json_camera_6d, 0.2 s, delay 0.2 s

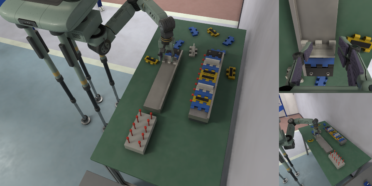R 166 -217 1309, 9 58 81, -93 -24 28, 59. Base. Camera 1035, -9 -58 -81
{"arm": {"position": [0.166, -0.217, 1.309], "rotation": [-0.356, 0.778, -0.517, -0.930, -0.240, 0.279], "gripper": 0.059}, "base": [0.000, 0.000, 0.000]}

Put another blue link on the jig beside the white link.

{"arm": {"position": [0.193, -0.277, 1.308], "rotation": [0.032, 0.810, -0.585, -0.995, 0.082, 0.059], "gripper": 0.059}, "base": [0.000, 0.000, 0.000]}
